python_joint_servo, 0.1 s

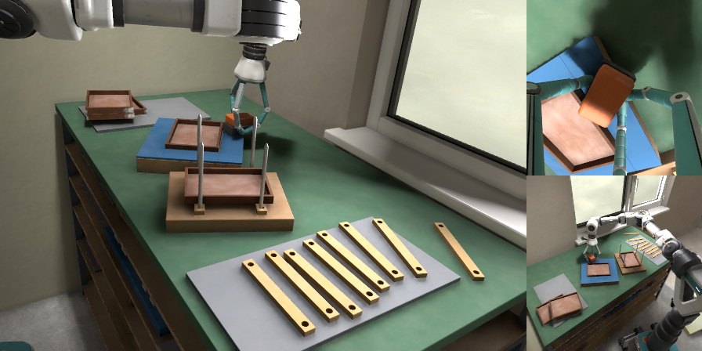R joints 44 90 -52 76 -82 78 -41, 432 -622 856, 5 9 -99, -90 -42 -9, 37, tips 0 -40 198, 6 17 194, -5 17 193. Torso joints 324. Base. Camera -722 -491 1290, 88 -16 -44, -13 -99 8
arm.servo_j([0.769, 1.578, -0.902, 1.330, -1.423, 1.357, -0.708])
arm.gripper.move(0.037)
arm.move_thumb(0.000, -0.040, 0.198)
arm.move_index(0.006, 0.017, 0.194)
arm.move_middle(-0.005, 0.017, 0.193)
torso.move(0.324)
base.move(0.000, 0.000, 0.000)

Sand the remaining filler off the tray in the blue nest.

arm.servo_j([0.819, 1.482, -0.854, 1.214, -1.496, 1.439, -0.745])
arm.gripper.move(0.022)
arm.move_thumb(0.000, -0.005, 0.190)
arm.move_index(-0.005, -0.003, 0.187)
arm.move_middle(0.005, -0.003, 0.186)
base.move(0.000, 0.000, 0.001)
